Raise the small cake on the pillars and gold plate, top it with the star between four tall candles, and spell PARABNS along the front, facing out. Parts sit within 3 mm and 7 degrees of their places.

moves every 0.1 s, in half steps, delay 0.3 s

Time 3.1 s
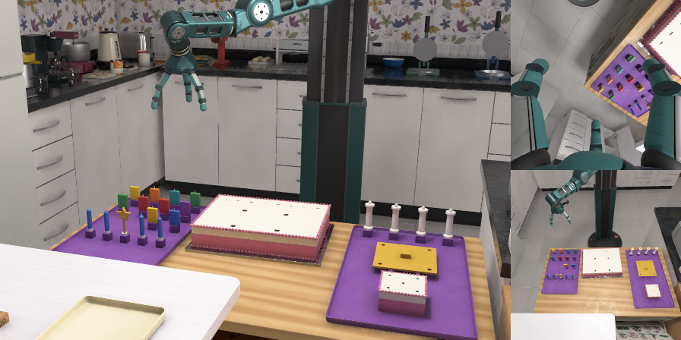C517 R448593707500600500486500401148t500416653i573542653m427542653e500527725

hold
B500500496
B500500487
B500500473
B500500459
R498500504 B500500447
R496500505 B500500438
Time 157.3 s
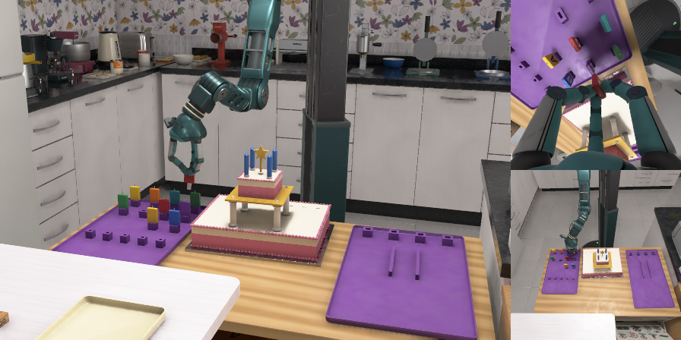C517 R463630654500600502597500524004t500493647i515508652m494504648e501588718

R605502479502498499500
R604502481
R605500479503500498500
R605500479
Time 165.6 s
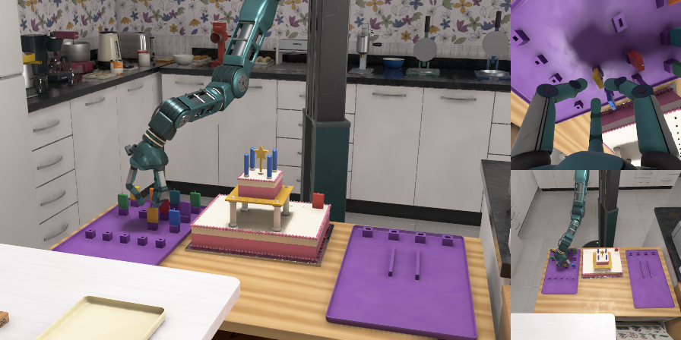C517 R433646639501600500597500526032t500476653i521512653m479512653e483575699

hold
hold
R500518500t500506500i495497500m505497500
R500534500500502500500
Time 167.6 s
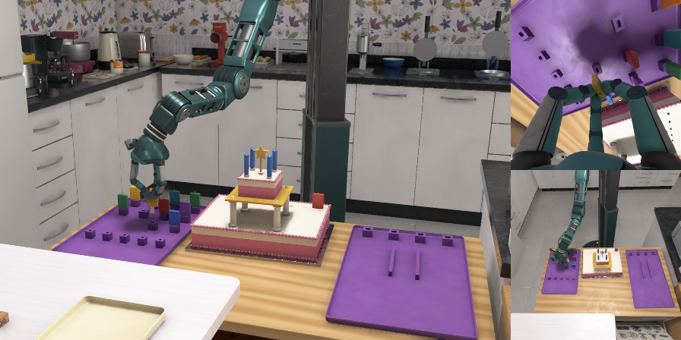C517 R435637639500600500594500533006t500492649i515509652m493504649e485577701

R576430500503488498500t500504498m507496496
R587444501503490498500
R597460501502492499500t500506497i482490490m509495495
R601474500502494499500
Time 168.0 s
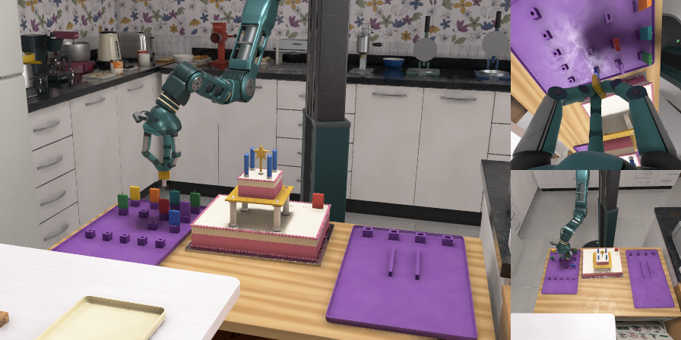C517 R444620639500600501591500542006t500491649i515509653m493504649e489579703

R604482501503496498500t500505497i483490490m508495495
R604488501503498498500i484491491m507496495
R604492501503498498500
R606492499t500504498i485491492m506496496
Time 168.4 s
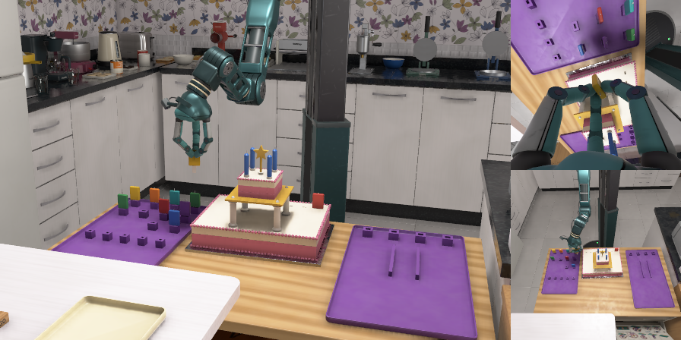C517 R465612640500600502588499548006t500492649i515509653m493504649e497582704

R604492501502502499500i484491491m507496496
R605492502t500505497m508496495
R605494502504504499500
R604498501504504499500
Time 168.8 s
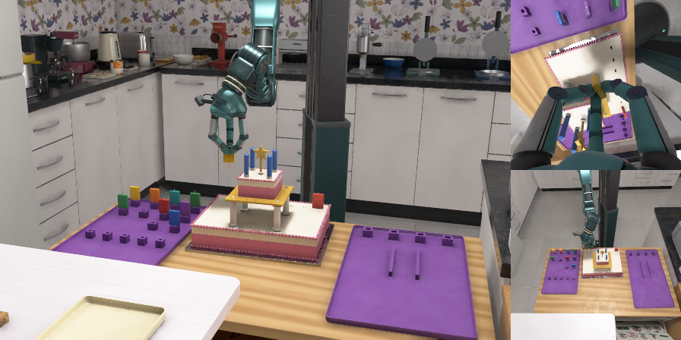C517 R491610640501600504588498548006t500491649i515509653m493504649e509583705

R604506501502506499500
R602518502502508499500i483490490m508495495
R594536501503510498500t500506497
R586552500503512498500
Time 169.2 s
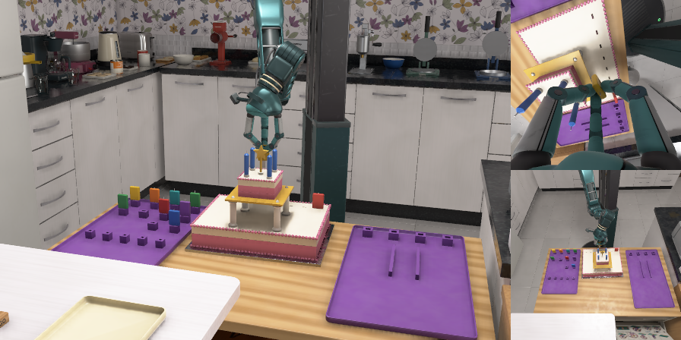C517 R514610641501600505589497545006t500492649i515509653m493504649e518582703

R567570501502514499500
R546580500500516500500
R526574500500518500500
R510560500500516500500
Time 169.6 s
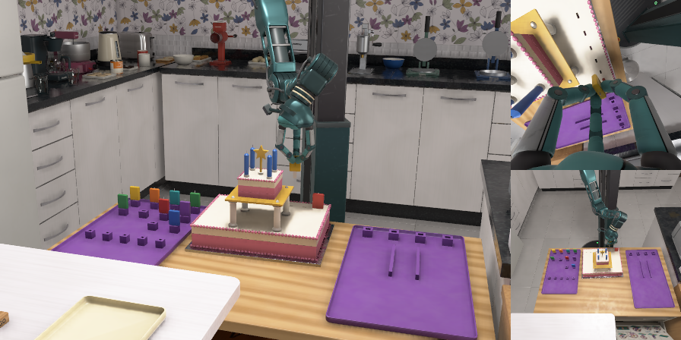C517 R532621641502600507593496537006t500492649i515509653m493504649e525581703

R503542500500512500500t500505498i484490491
R500524500500508500500
R500510500
R500504500t500504497i485491491m506496496
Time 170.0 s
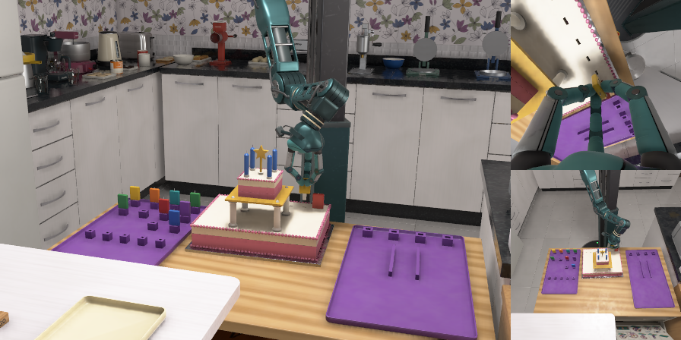C517 R536634641502600507596496526006t500492649i515509653m493504649e527580703

Rt500503498i486492493m505497497
hold
Ri485491492m506497496
Rt500504498m507496496
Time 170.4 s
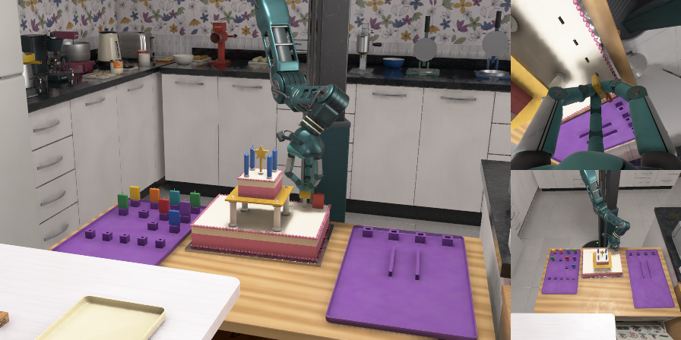C517 R536636641502600507597496525006t500491649i515509653m493504649e527580702

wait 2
R498504501503500500500
R500506503504502502500
R501506502
R500506500
R500510500
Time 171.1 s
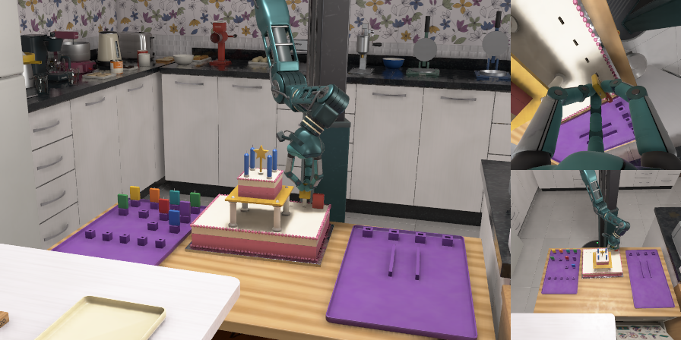C517 R536636641502600508597496525006t500491649i515509653m493504649e527580702

R500514500
hold
hold
hold
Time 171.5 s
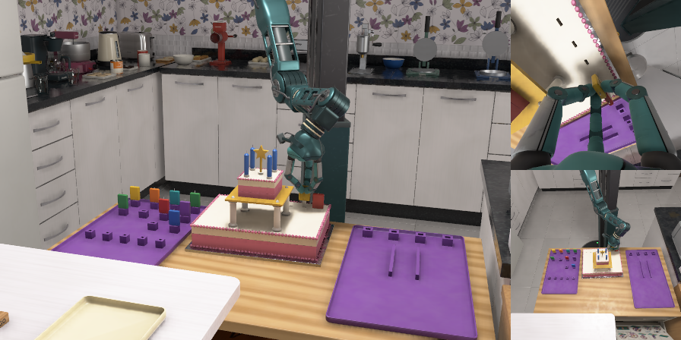C517 R536638641501600509597497524006t500491649i515509653m493504649e527580701

R500514500
R500524500
R498524501
R498518501
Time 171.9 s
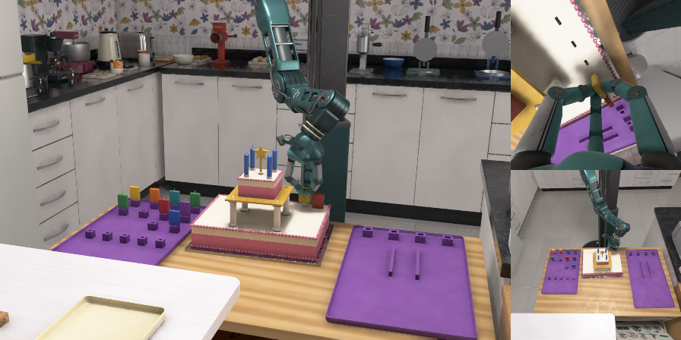C517 R536639641501600509597497524006t500491649i515509653m493504649e527580701

R500512500
hold
hold
hold
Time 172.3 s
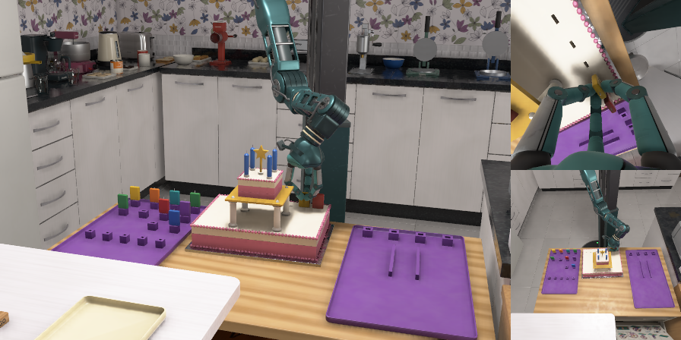C517 R536643641501600509597497524006t500492649i515509653m493504649e527579701

Rt500499499i489494494m502499498
Rt500491502i499499498m493504502
Rt500485503i505503500m487508504
R500506500t500485503i506504500m486508504
Rt500491502i506504501m490506503
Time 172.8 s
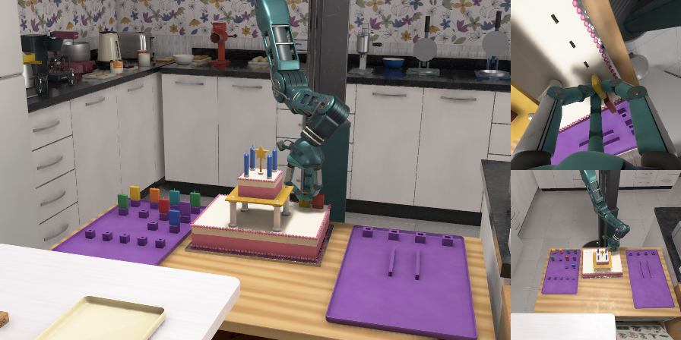C517 R536643641501600509597497524007t500491649i515509652m493504648e527579701

Rt500497501i503502501m496502501
Ri501500500
R500494500t500501500
R500470500
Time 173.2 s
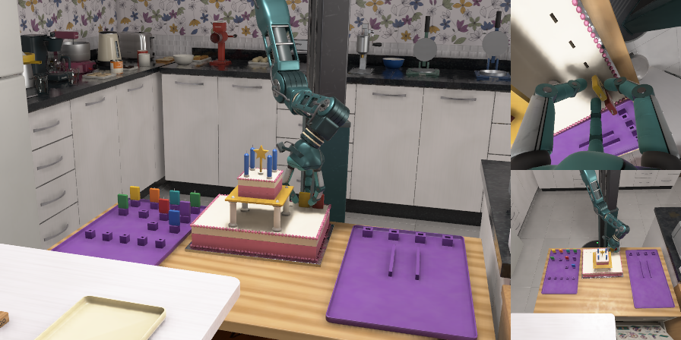C517 R536644641501600509597497524033t500475653i521512652m479512653e527579701

R496448501
R479456509
R458476517
R431496528
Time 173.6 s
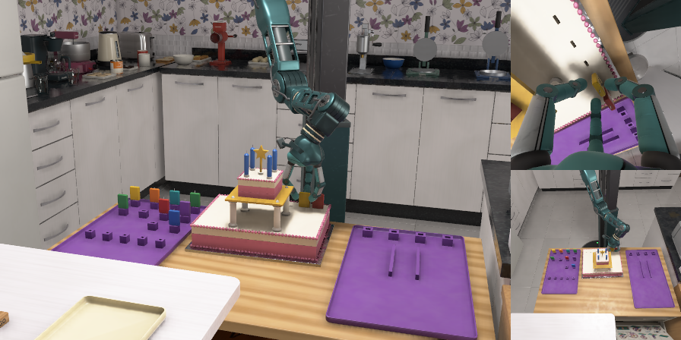C517 R536639641501600509597497524032t500475653i521512652m479512653e527580701

R413508534498500501500
R404516539496500501500
R401516539496500501500
R401516539496500501500
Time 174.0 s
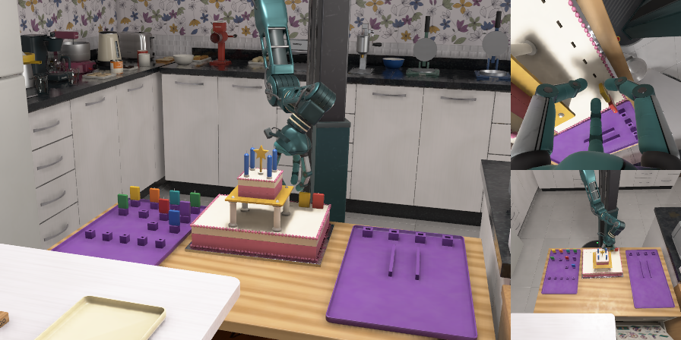C517 R522636646501600508597497524032t500475653i521512652m479512653e520585709

R403518537
R404518539497500502500
R403518537495502504500
R403518537494502502500
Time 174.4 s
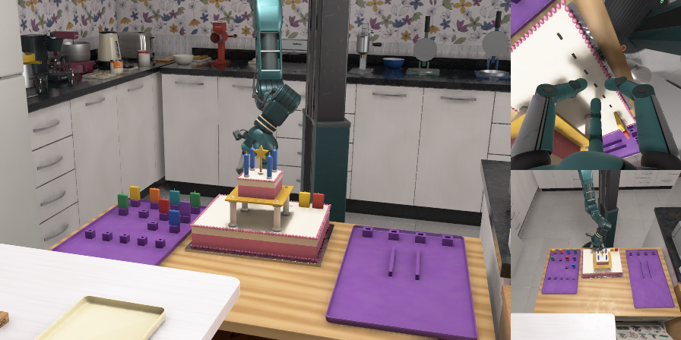C517 R501639654501600505597497524032t500475653i521512652m479512653e512589721

R404516539496500501500
R405516538497500502500
R408516535497500502500
R422514530
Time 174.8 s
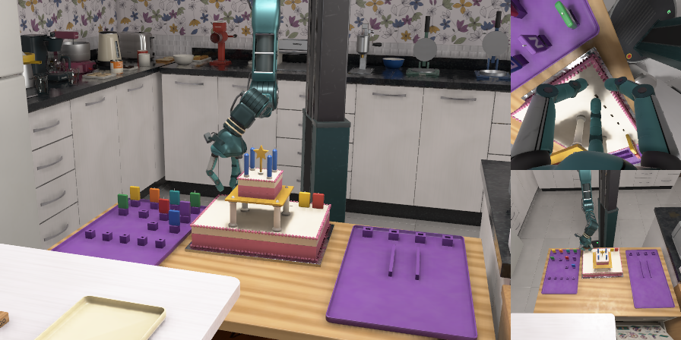C517 R479643662501600502597499523032t500475653i521512652m479512653e508591730

R440510524498500501500
R461506515
R477504510
R489502506
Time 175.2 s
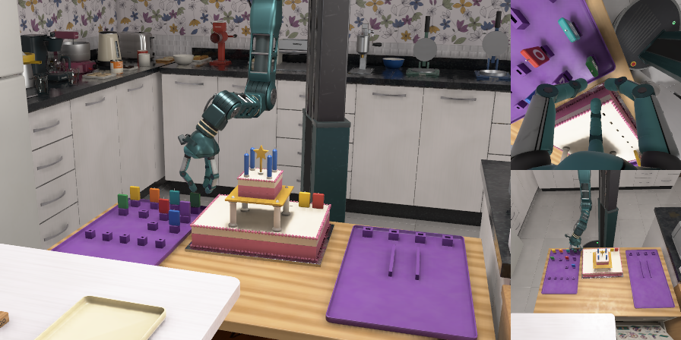C517 R462646669501600500597499523032t500475653i521512652m479512653e506592733

hold
hold
R499500498
hold
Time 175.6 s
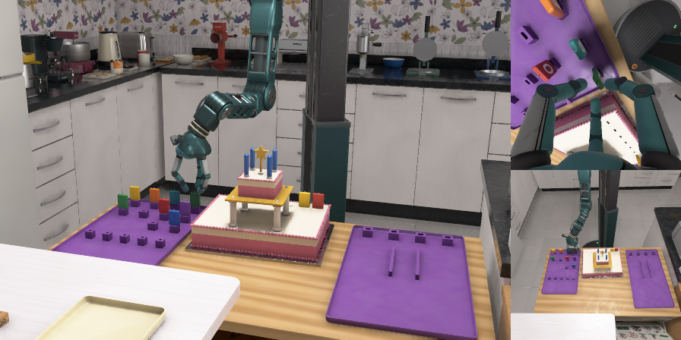C517 R459646670500600500597500523032t500475653i521512652m479512653e505592733

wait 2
R502518499t500506500i496498501m505497500
R502536499i491495501
R500532500t500506500i494497500m505497500
R499520498t500506500i494497500m505497500
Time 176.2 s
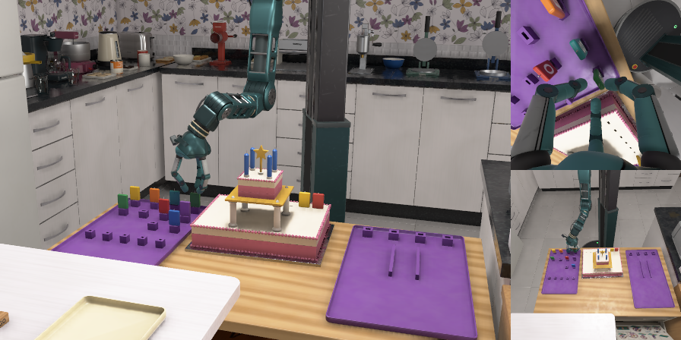C517 R459647670500600500597500523032t500476653i521512652m479512653e505592733

Rt500504498i495497497m504497498
Rt500512494i483490491m516491491
Rt500518490i475486483m523487485
Rt500513494i480489488m516491490
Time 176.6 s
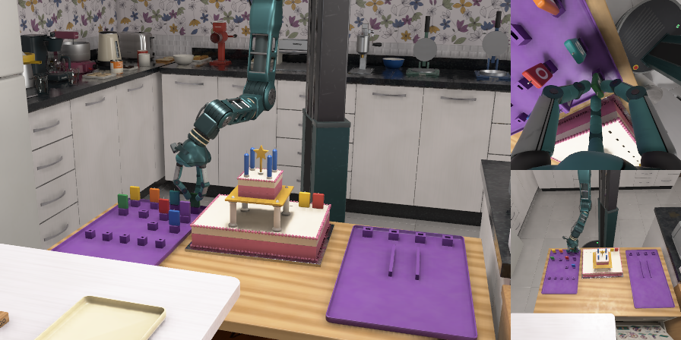C517 R459653670500600500597500523017t500484653i514508653m485509653e505592733

R500500500t500509495
R500496500t500506496i481489489m510494493
R500478500t500505497i482490490m509495494
R502458499i483490490m508495495
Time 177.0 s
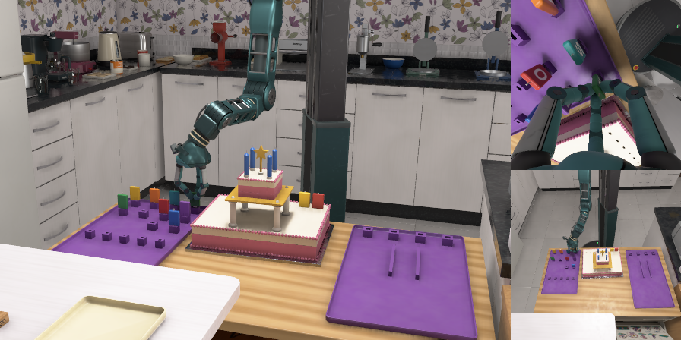C517 R459653670500600500597500523007t500491649i514508653m492505649e505592733

R514440495
R530432487
R556438477502498499500
R575450470t500507496i480488488m511494493
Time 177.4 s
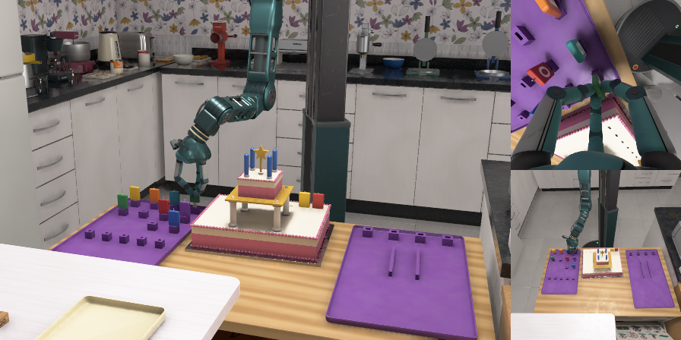C517 R459647670500600500597500523007t500490649i514508653m492505649e506592733

R589464464504500499500t500509495i478487486m513493491
R592474462i477487486m513492491
R593482461503500498500
R595488462505498496500
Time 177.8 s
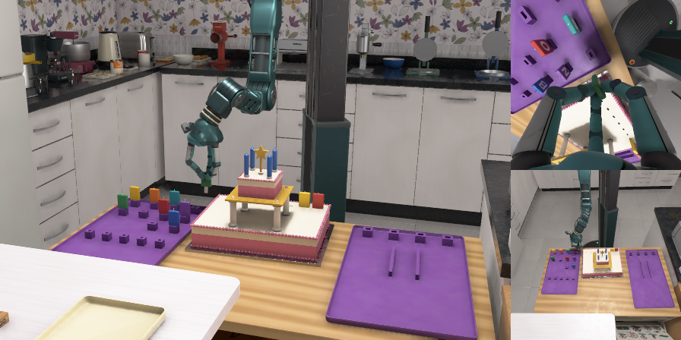C517 R472634665500600501597500524007t500491649i514508653m492505649e507591730

R595490462t500506497i480488488m510494494
R595492462503500498500t500504498i482490490m507496495
R596492461503500498500t500503498i483490491m506496496
R595492459i484491491
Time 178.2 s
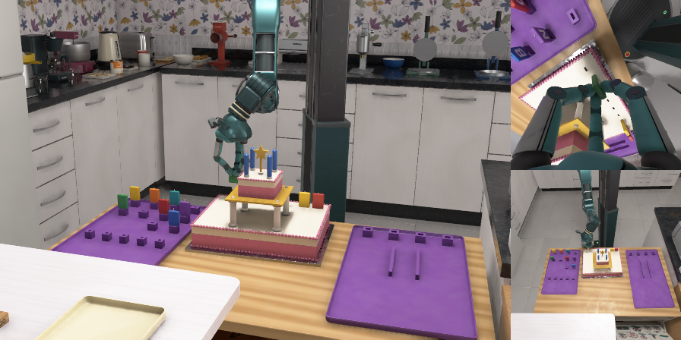C517 R493631657500600504597499525006t500491649i515508653m493504649e511590722

R592498462503500498500t500505497i482490489m508495495
R584506465t500507497i479488488m510494494
R566518474t500504498i483490490m507496496
R545528483t500506497i481489489m509495494
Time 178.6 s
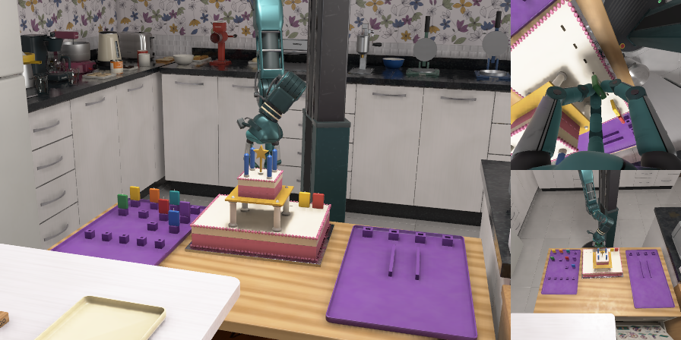C517 R511629649501600505597498525007t500491649i515509653m493504649e516587714

R521528491t500507496i479488487m510494493
R506520498t500503498i484491491m506497496
R500510500
Rm505497497
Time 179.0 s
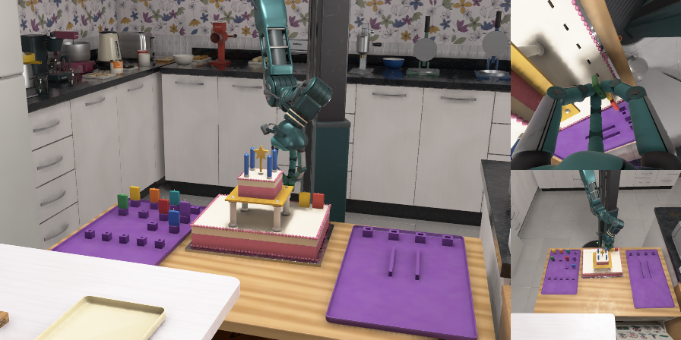C517 R527634644501600507597497524006t500491649i515508653m493504649e522583706

Rm506496496
R500500500500498500500t500505498i483490490m507496496
Ri482490490
hold
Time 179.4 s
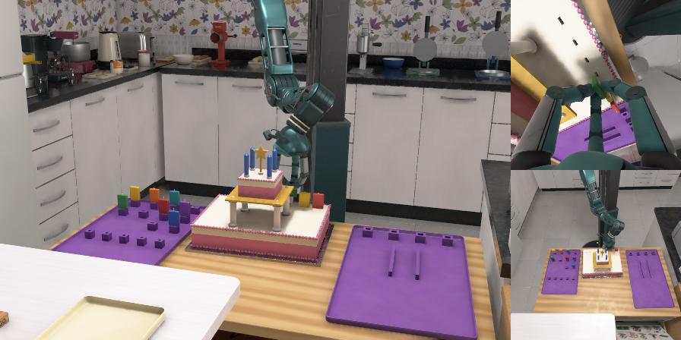C517 R527636643502600507597497524007t500491649i515508653m493504649e522583706

Rt500504498
Ri484491491m506496496
Rt500503498
Ri485491492m505497497
hold
R498504501503504500500
R497508502506506501500i484491491m506497496
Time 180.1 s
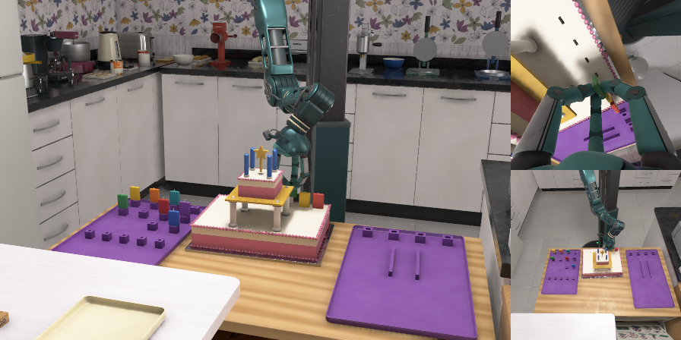C517 R527636643502600507597497525007t500491649i515508653m493504649e522583707

R497508500
R498506501
R500510500
R501514502t500504498i483490490m507496496
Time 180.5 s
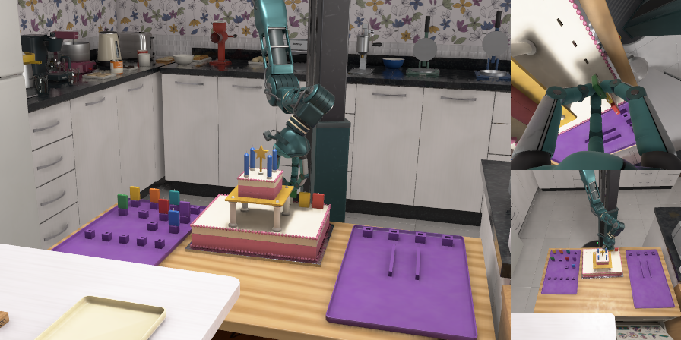C517 R527637644502600509597496523007t500491649i515509653m493504649e522583705

R500510500
hold
hold
hold
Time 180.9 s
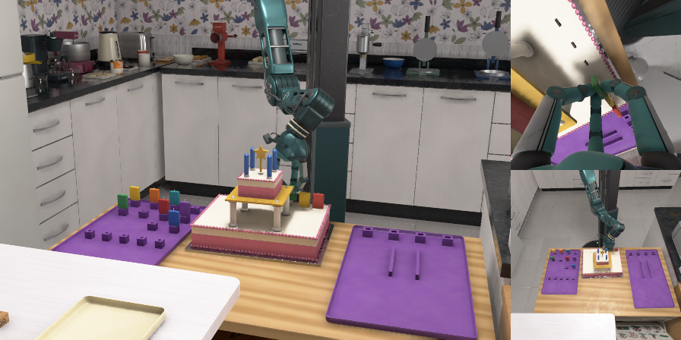C517 R527639644502600509597496523007t500491649i515508653m493504649e522583705

R498512501
R500522503
R501524502t500505497i482490489m508495495
R500518500t500507496i480488488m510494494
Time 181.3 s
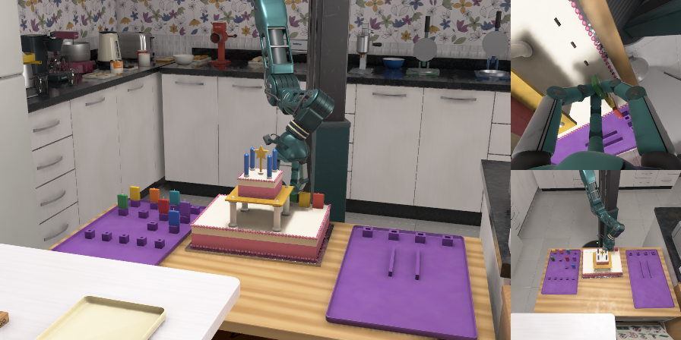C517 R526639643502600509597496523007t500491649i515508653m493504649e522583705

Rt500505497i482489489m508495495
Rt500507496i478487487m511494493
Rt500509495i476486485m514492491
Rt500511494i474485483m515491489
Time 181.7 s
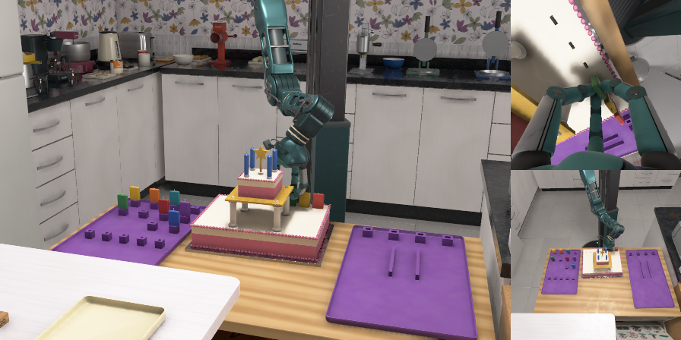C517 R527643644502600509597496523006t500491649i515508653m493504648e522582705

Rt500510494
Rt500504497i481489488m508495494
Rt500493502i495497496m496502501
Rt500485504i505503500m487508504
Rt500484504i507504500m485509504
Rt500486503i507504501m486508504
Rt500496501i504502501m495503502
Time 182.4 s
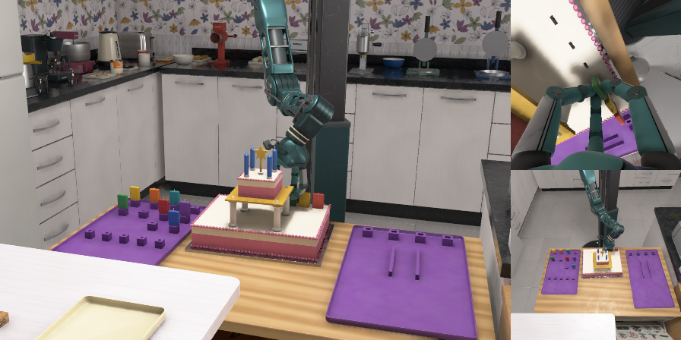C517 R527643644502600509597496523009t500489649i515509652m492505648e522583705

Ri501500500
R500496500t500502500m501499500
R500472500
R496450501
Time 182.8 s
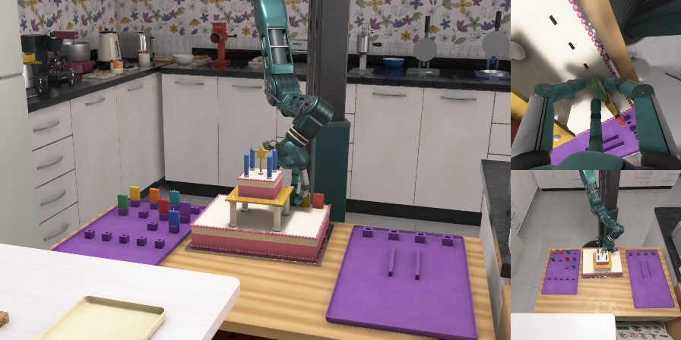C517 R526644644502600509597496523035t500474653i522513653m477513653e522583705

R476454508
R453472518
R428492528
R407504534499500498500
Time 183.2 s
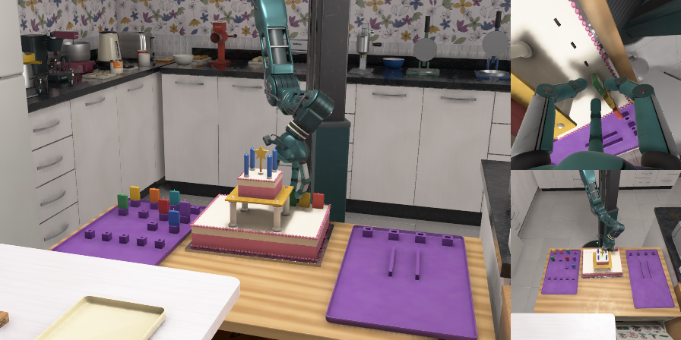C517 R526638644502600509597496523033t500475653i521512652m478513653e522583706

R398510538497500500500
R398512538
R400512537497500502500
R398512535
